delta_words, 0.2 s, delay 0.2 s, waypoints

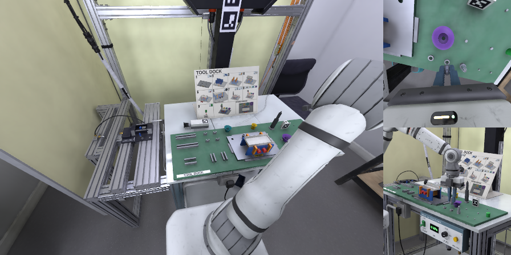R 547 488 404, 0 100 0, 87 0 50, 13. Camera 562, 0 69 72, 100 0 0

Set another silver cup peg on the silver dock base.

R left 13 up 50 away 4 ccw 1 close 12
